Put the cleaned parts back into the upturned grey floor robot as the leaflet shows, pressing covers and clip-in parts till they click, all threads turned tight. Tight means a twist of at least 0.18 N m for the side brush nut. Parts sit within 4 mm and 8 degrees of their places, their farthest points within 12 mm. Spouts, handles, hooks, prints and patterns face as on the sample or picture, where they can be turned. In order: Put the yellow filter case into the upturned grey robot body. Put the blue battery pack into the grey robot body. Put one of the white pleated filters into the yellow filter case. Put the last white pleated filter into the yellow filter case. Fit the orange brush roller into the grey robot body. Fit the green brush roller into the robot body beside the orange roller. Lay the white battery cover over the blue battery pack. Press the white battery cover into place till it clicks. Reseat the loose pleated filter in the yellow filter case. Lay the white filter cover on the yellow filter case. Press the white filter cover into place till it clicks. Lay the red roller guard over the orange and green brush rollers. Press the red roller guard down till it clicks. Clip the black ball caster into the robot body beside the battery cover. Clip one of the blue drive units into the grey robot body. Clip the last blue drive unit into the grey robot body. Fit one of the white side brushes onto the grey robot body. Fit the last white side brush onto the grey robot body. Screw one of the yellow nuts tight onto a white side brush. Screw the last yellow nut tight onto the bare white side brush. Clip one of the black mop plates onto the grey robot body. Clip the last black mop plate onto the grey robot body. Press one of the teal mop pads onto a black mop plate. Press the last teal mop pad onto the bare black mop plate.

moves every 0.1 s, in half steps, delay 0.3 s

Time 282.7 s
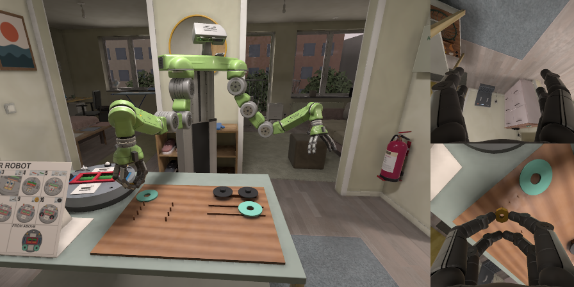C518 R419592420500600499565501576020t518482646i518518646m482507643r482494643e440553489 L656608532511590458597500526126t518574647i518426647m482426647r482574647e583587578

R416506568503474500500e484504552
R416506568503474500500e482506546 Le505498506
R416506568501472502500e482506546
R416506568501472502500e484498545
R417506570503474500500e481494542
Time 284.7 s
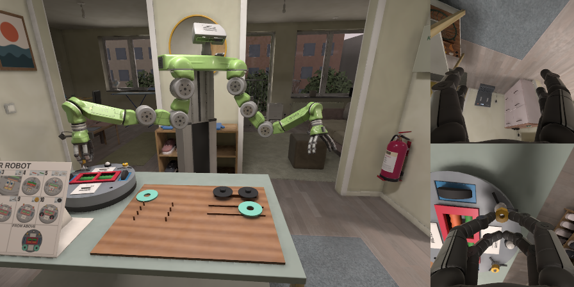C518 R341596491501600500480501598020t518482646i518518646m482507643r482494643e409550518 L656608532511590458597500526126t518574647i518426647m482426647r482574647e584587578

R498508497499500498500
R498508494499500496500
R498508494499502496500
R499512496
R498516497499500498500
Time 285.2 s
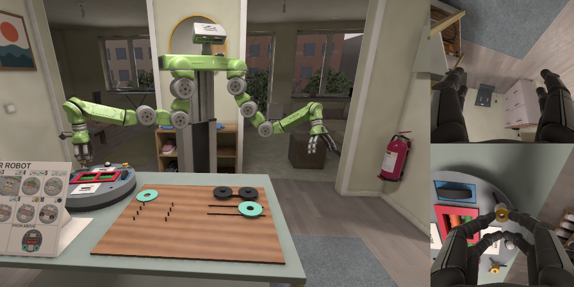C518 R341596491501600499480501598020t518482646i518518646m482507643r482494643e409550518 L656608532511590458597500526126t518574647i518426647m482426647r482574647e584587578

R498520497
R498522497
R498518497
hold
hold
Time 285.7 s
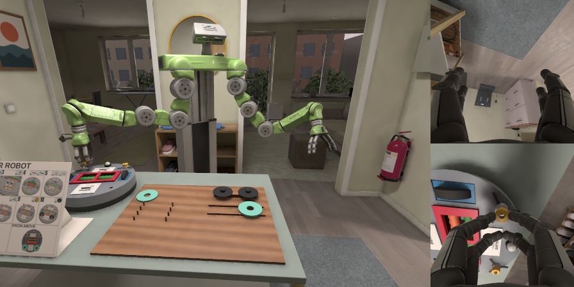C518 R341599490503600499481502598020t518482646i518518646m482507643r482494643e408551518 L656608532511590458597500526126t518574647i518426647m482426647r482574647e584587578

hold
hold
hold
hold
hold
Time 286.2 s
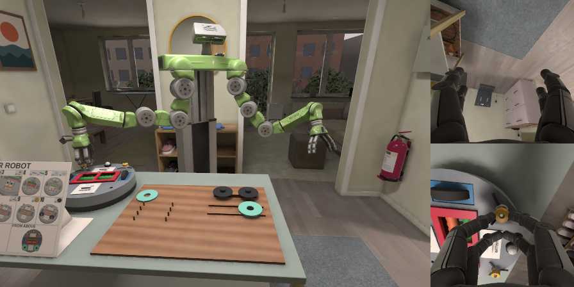C518 R341600490503600498481502598020t518482646i518518646m482507643r482494643e408552518 L656608532511590458597500526126t518574647i518426647m482426647r482574647e584587578

R499506498501500502500
R499508498502500503500
R499508498504500505500
R499508496504508505500
R500508490501544502500
R498506484500582500500t500510497i500489497
R494506482500602500500
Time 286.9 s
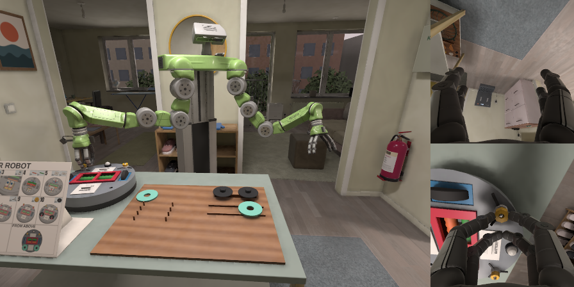C518 R341601490501600500480500598020t518482646i518517646m482507643r482494643e409553518 L656608532511590458597500526126t518574647i518426647m482426647r482574647e584587578

R492506483500606500500
R489506486500606500500
R486506485500606500500
R484506489500606500500
R481506492500606500500
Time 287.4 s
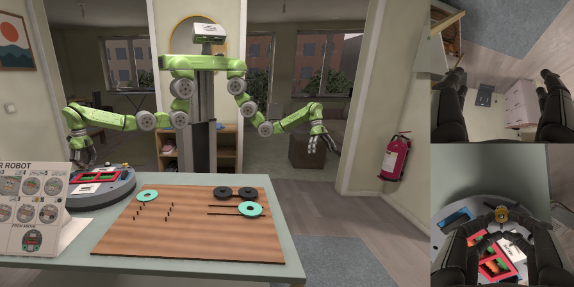C518 R341601487500600500549500587020t518481647i518517646m482507643r482494643e408557516 L656608532511590458597500526126t518574647i518426647m482426647r482574647e584587578

R481506494500606500500
R482506499500606500500
R481506502500606500500e486502508
R482506506500606500500t501511496e490496513
R484506509500606500500e494494515
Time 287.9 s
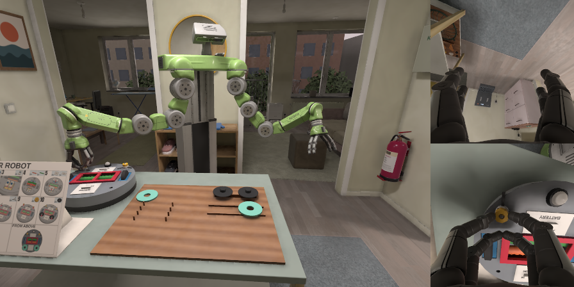C518 R337601485500600500600500507020t518482647i518517646m482507643r482494643e403561514 L656608532511590458597500526126t518574647i518426647m482426647r482574647e584587578

R486506511499606498500e495496516
R488506511499606498500e496498518
R492506513500606500500e502498519
R495506514502606499500e506496521
R498508514502606499500e507498520
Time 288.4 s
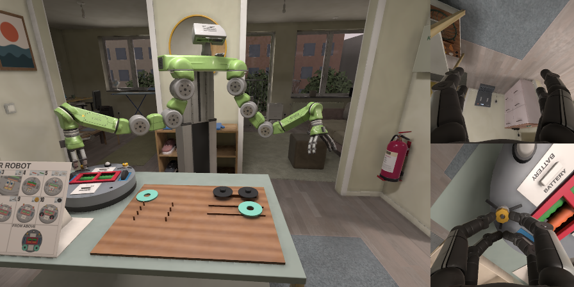C518 R333601487500600500561500421020t518483646i518518647m482507643r482494643e400562514 L656608532511590458597500526126t518574647i518426647m482426647r482574647e584588578

R501508514500606500500e509502518
R504506512500604500500t500508497i500486495e513502520
R507506510500604500500e513500518
R509506508500604500500e516496518 Le502500509
R510506507500606500500e518496517
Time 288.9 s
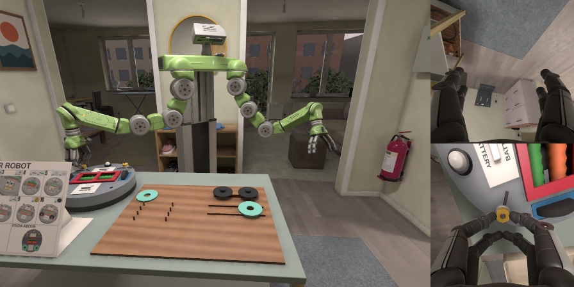C518 R333601491500600500467500406020t518484646i518519647m482507643r482494643e400562516 L656608532511590458597500526126t518574647i518426647m482426647r482574647e584587578

R511506504502606499500e516498515
R513506500502604499500e515502514
R513506498500604500500e517508512
R512506496500606500500
R511506494500598500500
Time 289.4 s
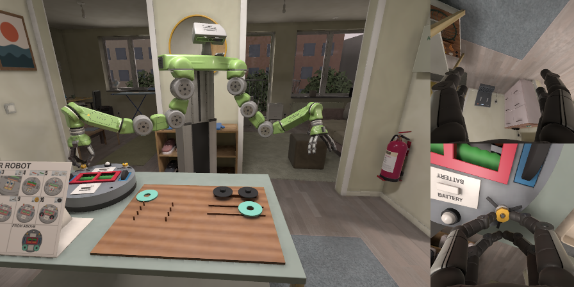C518 R336601494500600500403500475020t518483646i518519647m482507643r482494643e404563518 L656608532511590458597500526126t518574647i518426647m482426647r482574647e584587578

R505506494500560500500
R500506497500522500500
hold
hold
Rt500507498i500490497m500499500r500502500
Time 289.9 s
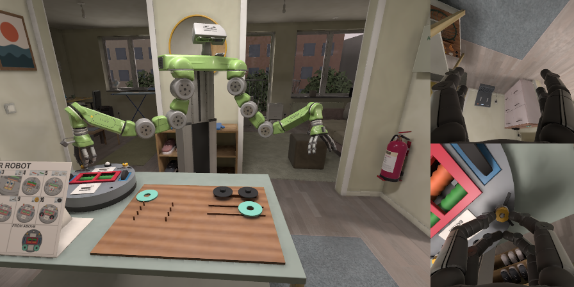C518 R339602493499600500417499556020t518483646i518518646m482507643r482494643e406568518 L656608532511590458597500526126t518574647i518426647m482426647r482574647e584587578

R496506498t500502499i500497499r500501500
Rt500499500i500501500m500501500r500499500
Rt500499500i500502500m500501500r500498500
Rt500499500i500502500m500502500r500498500
Rt500498500i500503500m500503500r500497500
Rt500497499i500504500m500504500r500496500
Rt500497499i500502500
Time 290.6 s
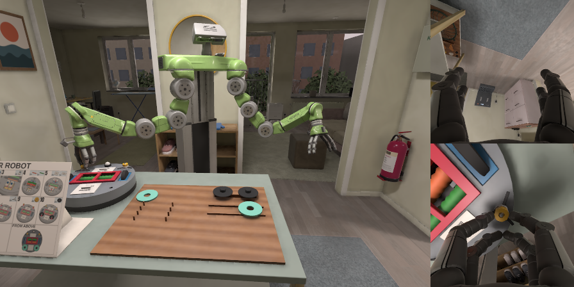C518 R339602493499600499418500558023t519480647i518520647m482508643r482492643e406568518 L656608532511590458597500526126t518574647i518426647m482426647r482574647e584587578

Rt500499500m500506501r500493501
Rm500508502r500491502
R498506497502492499500m500508503r500491503
R492506499502458499500m500507502r500493502
R486504501500420500500m500504502r500496502
